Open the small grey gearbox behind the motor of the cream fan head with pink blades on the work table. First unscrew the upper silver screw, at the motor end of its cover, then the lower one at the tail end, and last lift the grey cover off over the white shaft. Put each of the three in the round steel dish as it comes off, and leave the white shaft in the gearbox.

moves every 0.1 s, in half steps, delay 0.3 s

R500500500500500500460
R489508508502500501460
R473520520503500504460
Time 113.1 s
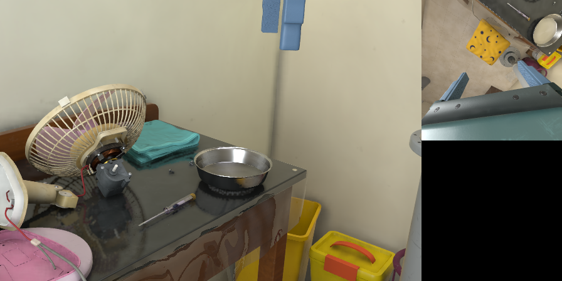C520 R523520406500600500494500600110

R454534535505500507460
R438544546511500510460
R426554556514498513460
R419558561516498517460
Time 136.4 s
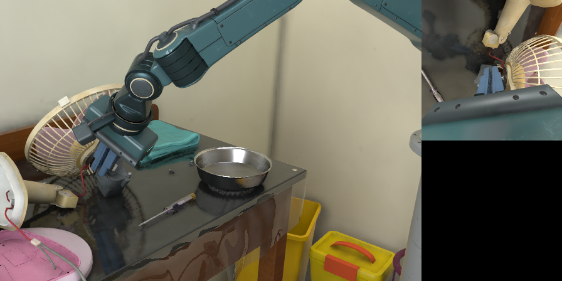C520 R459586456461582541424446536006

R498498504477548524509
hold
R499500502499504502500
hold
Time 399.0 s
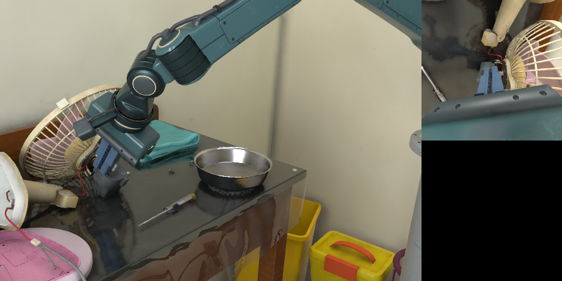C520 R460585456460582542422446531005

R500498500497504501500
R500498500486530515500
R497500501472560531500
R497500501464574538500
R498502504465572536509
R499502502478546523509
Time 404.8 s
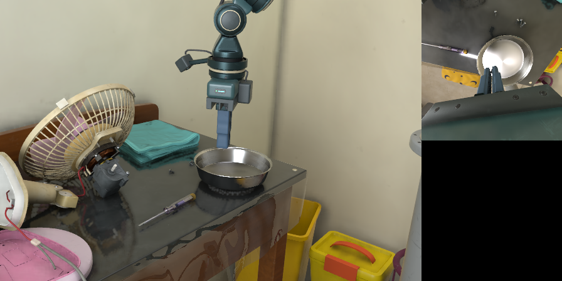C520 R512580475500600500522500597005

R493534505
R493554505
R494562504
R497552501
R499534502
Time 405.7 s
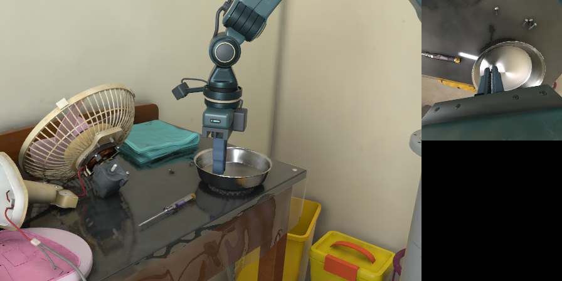C520 R511595476500600500522500597005

hold
hold
R500500500500500500510
R500500500500500500509
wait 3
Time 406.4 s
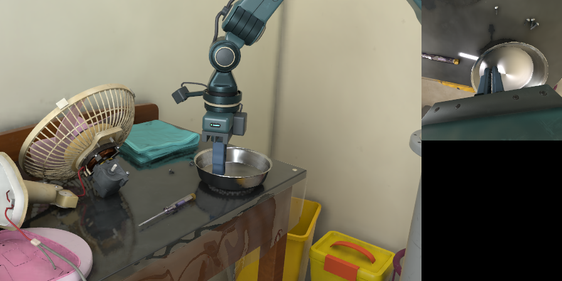C520 R511596476500600500522500597005

hold
hold
hold
R500482500500500500497
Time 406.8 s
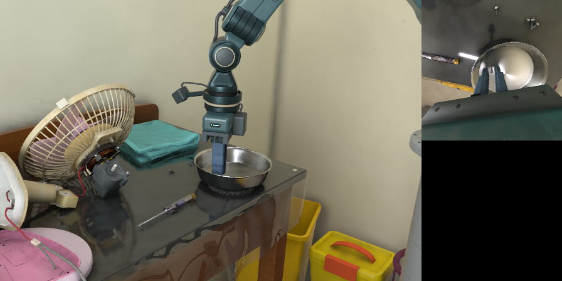C520 R511596476500600500522500597014

R500460500500502500500
R496436498504508506500
R489422495507514512500
R472416484513522520500
R456422472516530526500
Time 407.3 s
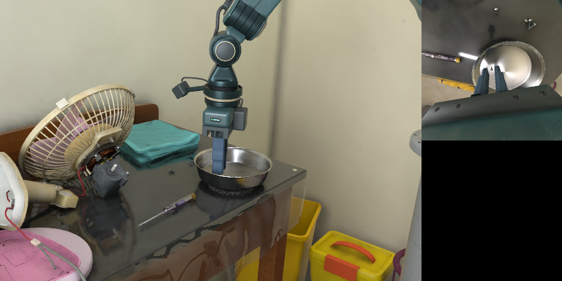C520 R511590476500600500523500597011

R439444457517536533500
R425468448517538539500
R418492445516538541500
R415508446514536540500
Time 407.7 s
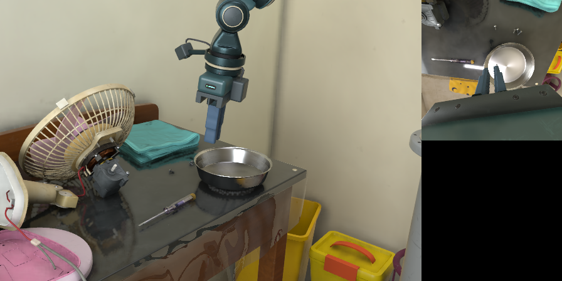C520 R502573470482597514544496590011

R414526454509532537500
R416538466506526534500
R435546488505516522500
R454546502503506512500
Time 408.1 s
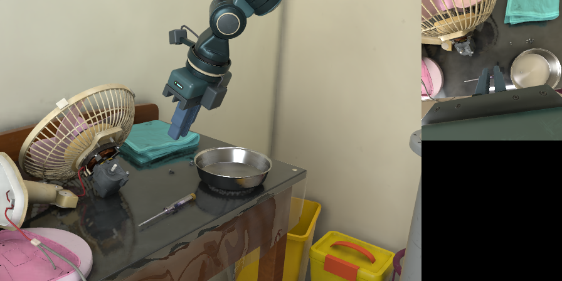C520 R487573460463589529564502576011

R473536509
R487524509
R493514505
R496508505
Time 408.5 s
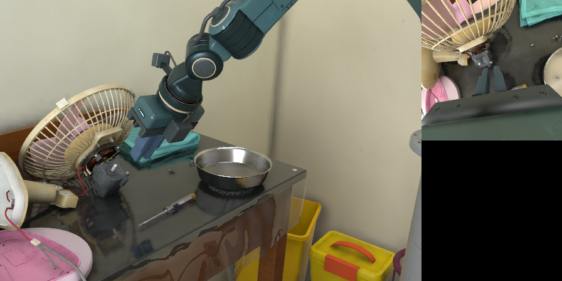C520 R474582458454582535571510570011

hold
hold
hold
R499508502
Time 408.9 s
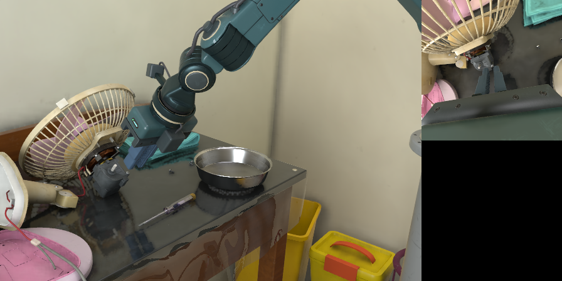C520 R473584459454582535571510570011

R496514505
R495516506
R493514505
R493512505
R496510505
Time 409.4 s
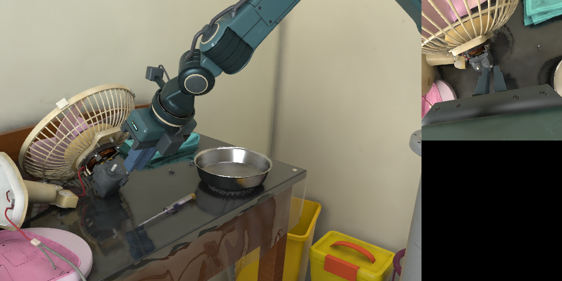C520 R472586460454582535571510570011

R496508505
R496508503
R496506503
R497504501
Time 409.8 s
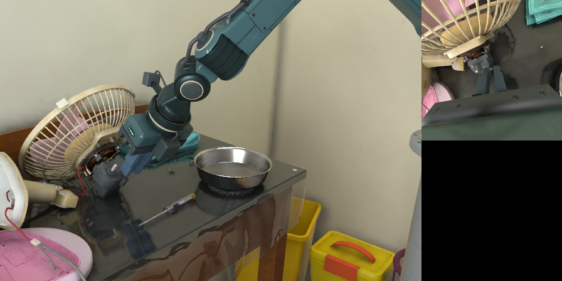C520 R471588460454582535571510570011

hold
R500502500
hold
hold
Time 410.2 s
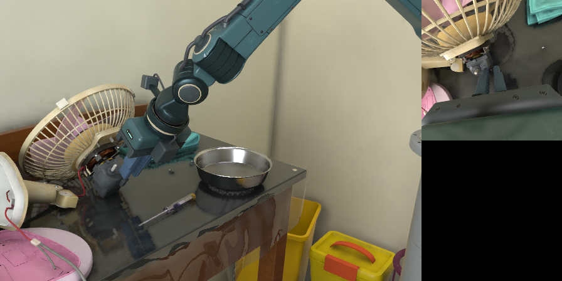C520 R470590461454582535571510570011

hold
R499502502
hold
hold
R497500501
R497498501500500500489
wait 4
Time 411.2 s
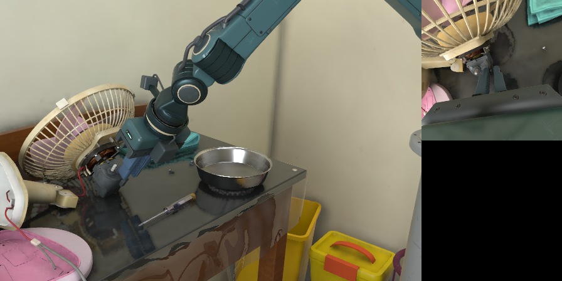C520 R470590461454582535571510570011

hold
R500500500504494497500
R500500500518468486500
R500500500533438474500
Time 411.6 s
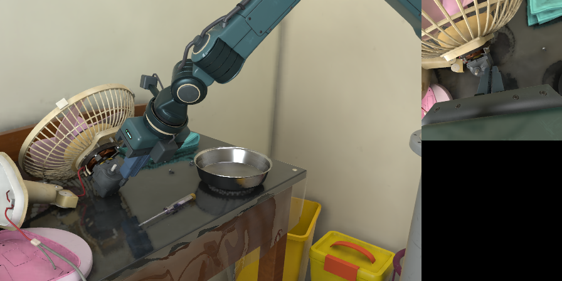C520 R470590461454582535571510570005

R500500500543422467500
R500500500545420466500
R500500500545420466500
R500500500545420466500
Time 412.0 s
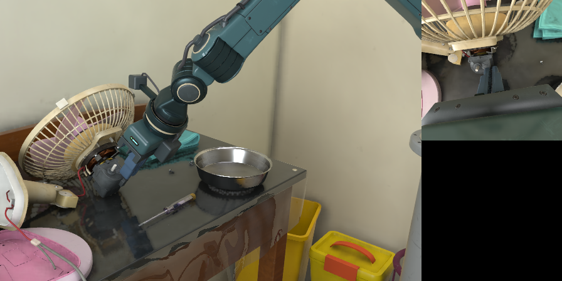C520 R470589461454582534540485590005

R500500500545420466500
R500500500545418466500
R500500500545420466500
R500500500545420466500
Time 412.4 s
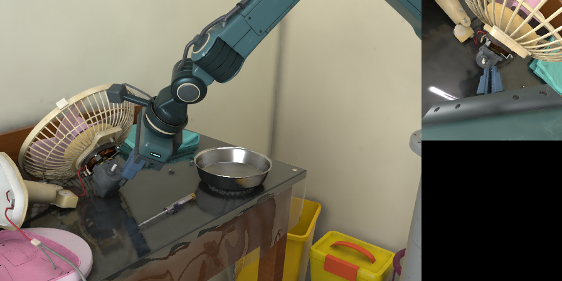C520 R470589461454582534479453586005

R500500500545420466500
R500500500545418466500
R500500500544420468500
R500500500544422468500
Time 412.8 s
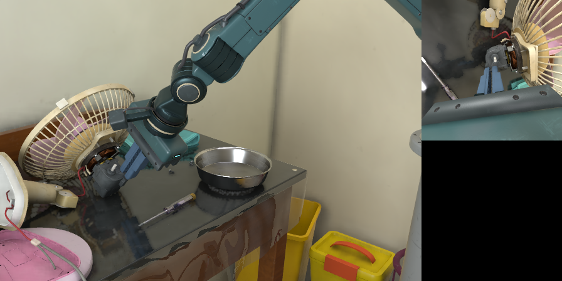C520 R470589461454582534428443540005

R500500500545420466500
R500500500545420466500
R500500500545420466500
R500500500545420466500
